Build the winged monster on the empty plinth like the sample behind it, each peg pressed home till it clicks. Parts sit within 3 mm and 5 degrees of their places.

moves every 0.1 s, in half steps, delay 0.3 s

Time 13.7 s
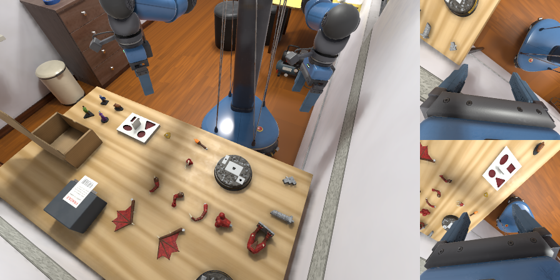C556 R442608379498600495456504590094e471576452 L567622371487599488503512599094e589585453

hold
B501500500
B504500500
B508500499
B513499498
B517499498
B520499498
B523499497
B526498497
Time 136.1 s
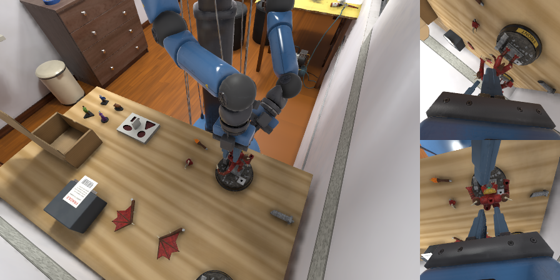C556 R506629324499600492591498458020e466576397 L518636341437555445578549461000e555581451

R407494466497452500500 L536444493526474466500
R408494467497452500500 L532444489523476468500
R409494469497452500500 L528448490521478469500
R411492467497452500500 L522456492518482475500
R409492469498454501500 L515464493515484480500
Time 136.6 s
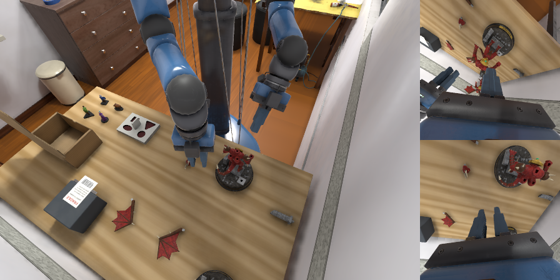C556 R484626316503600491600497496020e458577397 L527623342466579450594531485000e557581452

R415494472498458501500 L509474495511490485500
R423494473497460500500 L506482498508494491500
R437494477497466500500
R450496484498474501500
R464496488498482501500
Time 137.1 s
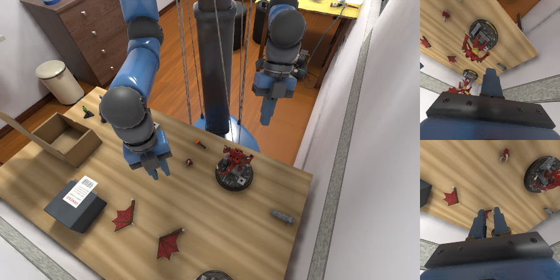C556 R460624308508599491592496538020e450576393 L532613341489590458599514502000e557583441

R478496492498488501500
R489498496498494501500
hold
hold
hold
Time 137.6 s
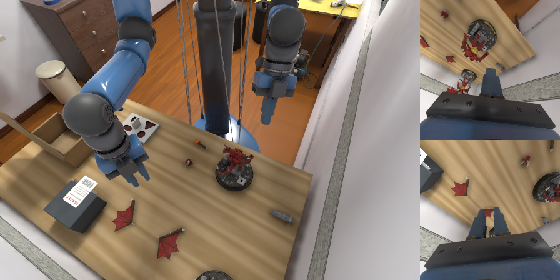C556 R449623304509599491583497555020e446574388 L533613341490591459599513503000e557583439

B501501505
B504506518
B508512535
B511517550
B512520558
B513521559
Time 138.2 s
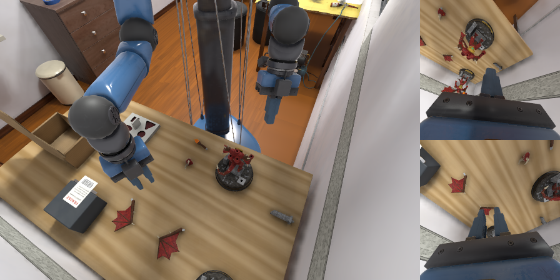C556 R455623301510599491581497558020e448574387 L537612341492591458599512507000e558583440

L503500500500500500500 B511519552
B508513539
B504507522
L490494503
hold
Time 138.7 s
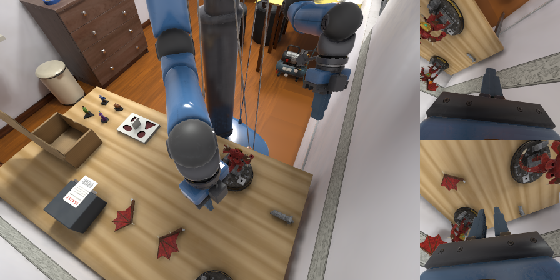C556 R502624289510599494567498575020e476574370 L574613345500591458595513528000e571583447

hold
hold
hold
hold
hold
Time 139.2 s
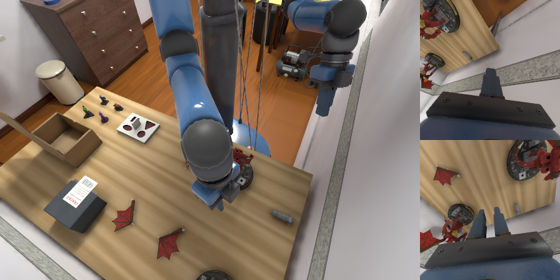C556 R502623289511599494566497575020e477574370 L573612346501591458595512529000e571583447

hold
hold
hold
R500504500 L500504500
R503516500e500516500 L503516500e500516500
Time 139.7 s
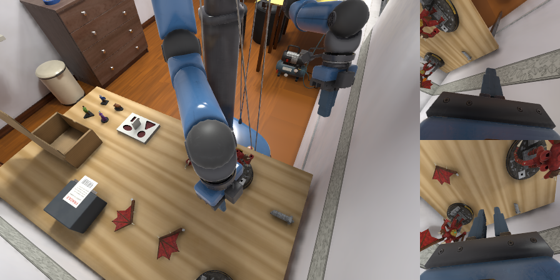C556 R503623289511599494566498575020e478574370 L574613346501591458595512529000e571583447

R503530500e500534500 L503532500e500534500
R500544500e500542500 L500544500e500542500
R499552498e500542500 L499550498e500540503
R497546500e500540500 L497546500e500540503
R498540501e500540500 L498540501e500540500
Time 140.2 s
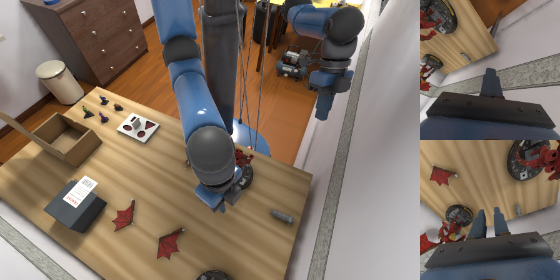C556 R503630289511599494566498575020e478580370 L574619346501591458595512529000e571589448

R501536502e500540500 L501538502e500540500
R501540502e500540500 L501540502e500540500
R500538500e500540500 L500538500e500540500
R500528500e500540500 L500528500e500540497
R500512500e502526499 L500512500e501528494
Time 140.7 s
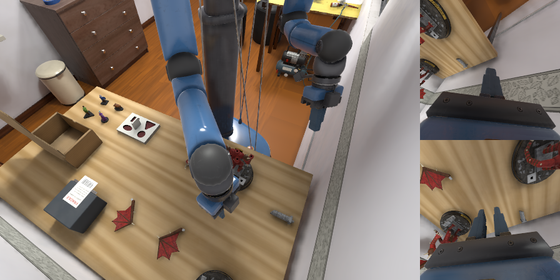C556 R503641289511599494566498575020e478589370 L574630346501591458595512529000e571598448

hold
hold
hold
hold
R482506497497492500500
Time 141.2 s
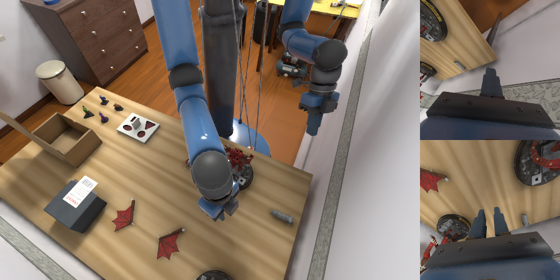C556 R503646289511599494566498575020e478597370 L574635346501591458595512529000e571606447

R461512491496482501500
R440518487494474499500
R426524486492466499500
R418528485492462499500
R418528482493462501500
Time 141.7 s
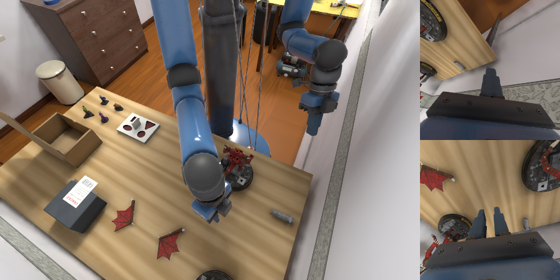C556 R497647287511599492559500581020e476597370 L574635346501591458595512529000e571606447

R429526483491468502500
R446526488493474501500
R466524494496484501500
R483518496
R496510498500498500500
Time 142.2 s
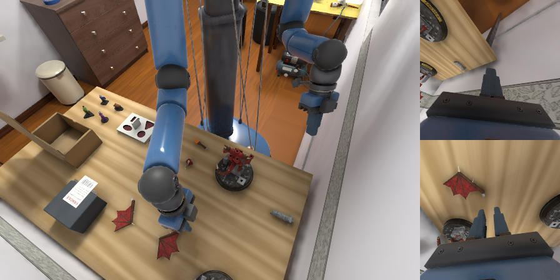C556 R476655283515598489530506595020e469597369 L574635346501591458595512529000e571606447

hold
hold
hold
hold
hold
R503520497
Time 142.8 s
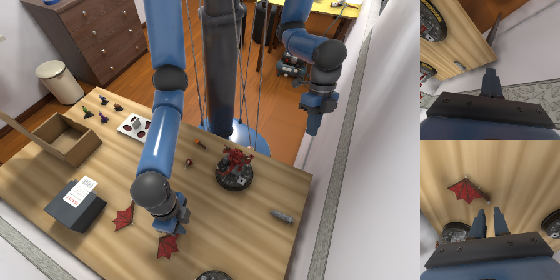C556 R473658282515598489524507597020e467597368 L574635346501591458595512529000e571606447

R506538495
R506542492498500501500
R506540495
R503530497
R502516499
R502506499
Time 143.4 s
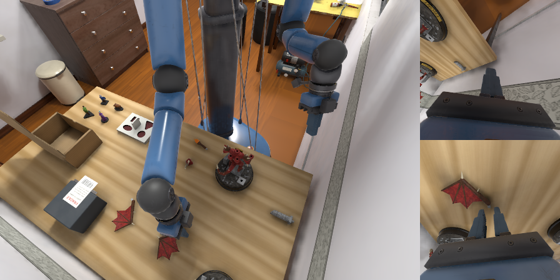C556 R474666281515598489524507597020e467596367 L574635346501591458595512529000e571606447

hold
hold
R500500500500500500479
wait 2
R500498500
hold
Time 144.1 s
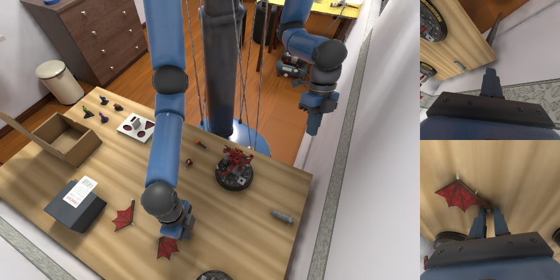C556 R475670281515598489524507597020e467595365 L574635346501591458595512529000e571606447

hold
hold
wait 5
R501482502
R500464503500496503500
R501464504497486515500
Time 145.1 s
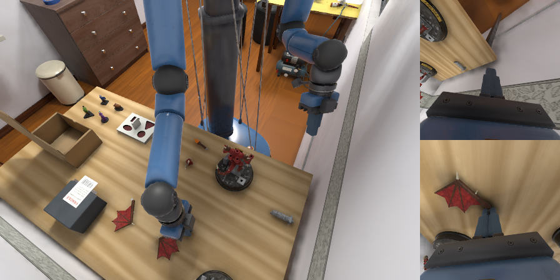C556 R475670281515598489524507597004e467595365 L574635346501591458595512529000e571606447

R499472506493476526500
R502472509491468533500
R502468509491462539500
R503468510490460542500
R505466509489462540500
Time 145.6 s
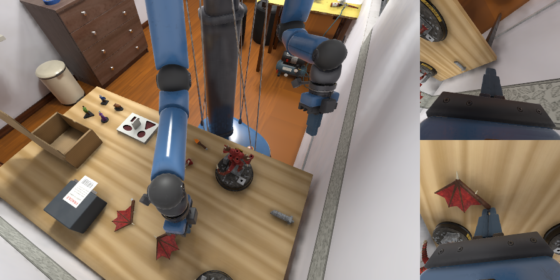C556 R475662282503599486510513599004e469597369 L574635346501591458595512529000e571606447

R503466510489462540500
R506466511489462540500
R508466509489462540500
R508466509489460540500
R508466509489460540500
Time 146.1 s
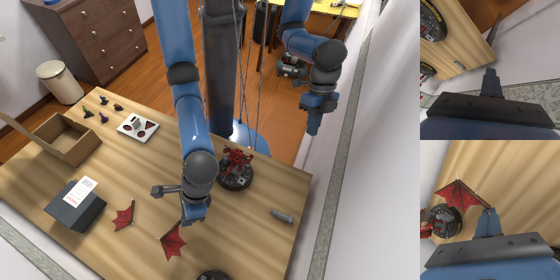C556 R476653284473592472467518593004e474600378 L574635346501591458595512529000e571606447

R510466510489462540500 L499496498498500501522
R510466510489462540500 L488486492498496507500
R510466510489462540500 L478474482494490515500
R512464508489462540500 L467460473492484522500
R515464509489462540500 L457448463490480529500
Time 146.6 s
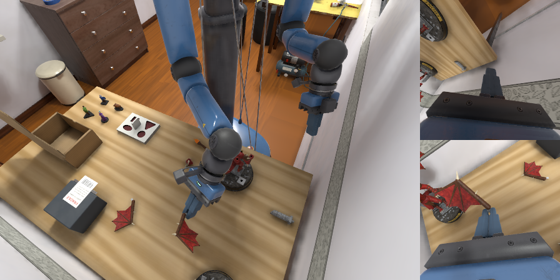C556 R479643287455574450431507572004e476604389 L574635346500590457595513529000e571606447

R515464509489460540500 L447436455489476537500
R516464510489460540500 L439428452492476543500
R516466510489462540500 L438426450496478545500
R516466510489462540500 L437424449499478545500
R517464512489460540500 L434424448503480547500
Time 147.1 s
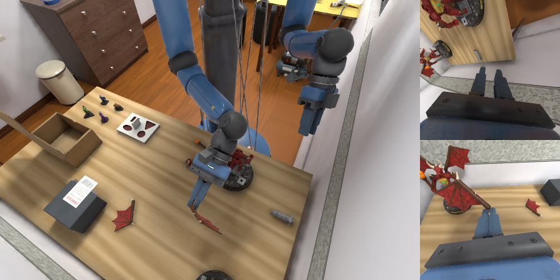C556 R483633290454550426411481542004e472606402 L562621336485585449581540543022e571606440

R519464513489460540500 L430430446507482546500
R520466512488462539500 L427444443516484544500
R520466512488462539500 L422462443524486542500
R519470510491464536500 L423482444535488539500
R517472512491468533500 L425500447541490534500
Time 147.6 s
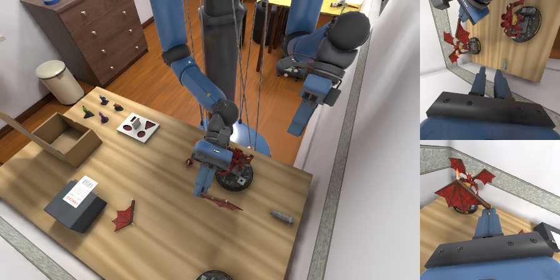C556 R488623293471526408415449512004e465606415 L544601322461575446547567558022e571604421

R516476510492472528500 L431510451547490529500
R512482508495478522500 L436514454549488524500
R508486506496484517500 L440516459551488520500
R505490503496490511500 L445518465552488516500
L453516471550490510500
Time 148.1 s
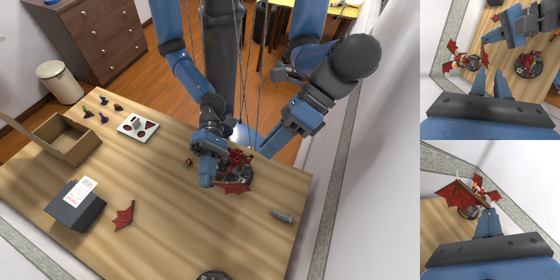C556 R492616296494513401434425494004e460604425 L523599307442575469519550585022e567596397

L459516479545492507500
L467516486537494503500
L474514490530496501500
L482514497521498501500
L486512501514502499500
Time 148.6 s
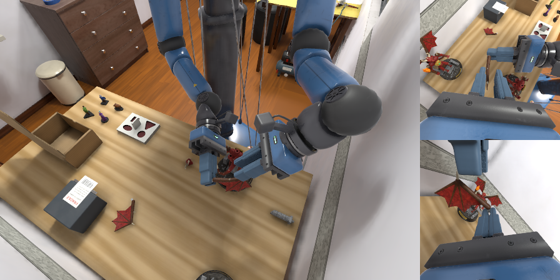C556 R493614296500511401439421492004e460604427 L509604299434575500506505600022e560579375

hold
L498502501
hold
hold
hold
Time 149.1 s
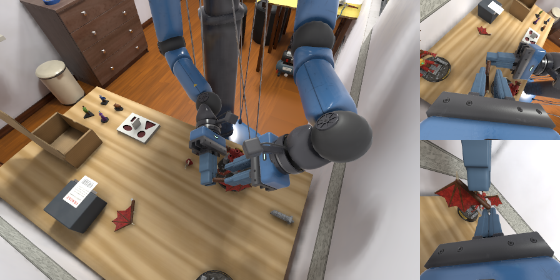C556 R493614296500511401439421492004e460604427 L505606298435575509506493600022e558573371

hold
L490510498491498502500
L479522497484496503500
L476526499488496502500
L479522499493498501500
L484518500
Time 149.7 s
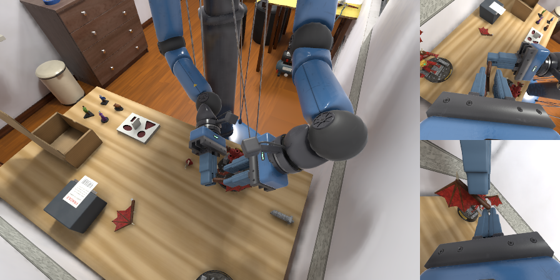C556 R493614296500511401439421492004e460604427 L504608298434575505505497600022e558575372

L492510499
L496504498
hold
hold
L501498502498500501478
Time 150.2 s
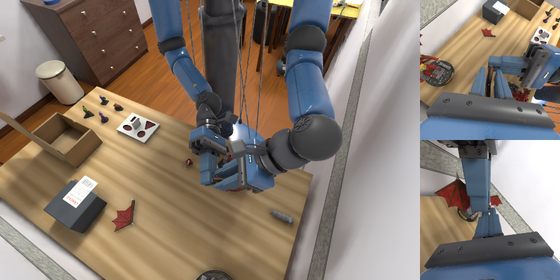C556 R493614296500511401439421492004e460604427 L500613298434575501504502600022e557577375

hold
hold
hold
hold
hold
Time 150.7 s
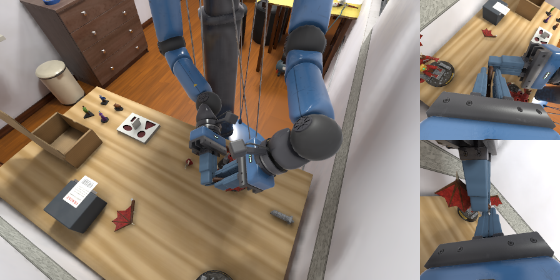C556 R493614296500511401439421492004e460604427 L500613298433574500504503600011e557578375

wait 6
R501500502500498500518
hold
R500498500500500500500
hold
hold
hold
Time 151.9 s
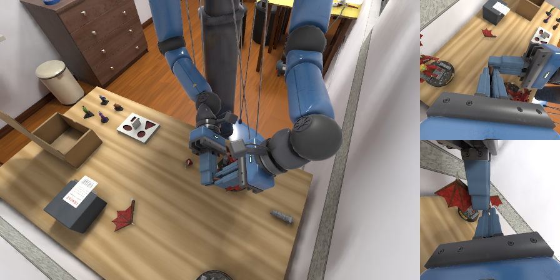C556 R494614296500511401439421491004e460604427 L500613298433574500504503600009e557578375

R500500510
R499498527
R498496538
R492496540500502497500
R480502532505508491500
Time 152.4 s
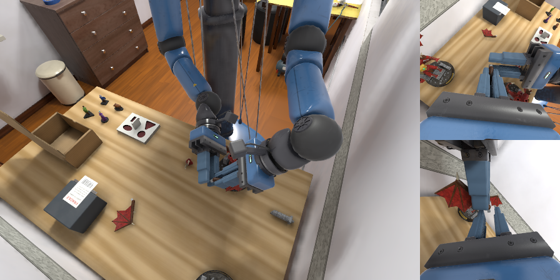C556 R494614298500511401439421491022e458603429 L500613298433574500504503600009e557578375

R463510518512516480500
R447520505519524469500
R437524495523528462500
R434526490525530461500
R434526490527532460500
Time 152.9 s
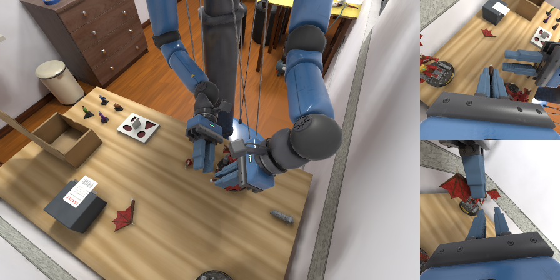C556 R489615306495516401433427492022e455601434 L500613298433574500504503600009e557578375

R434526490527532460500
R436526488525532458500
R439528489525532458500
R440526490527532460500
R440526490527532460500
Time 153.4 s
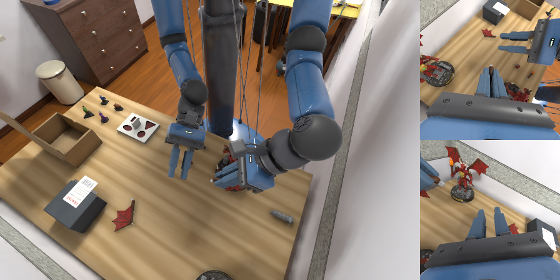C556 R469623303478546414408461503022e463604430 L500613298433574500504503600009e557578375

R441526492525532461500
R442524493523530462500
R448520494523528465500
R455518493521524469500
R464514494515520474500
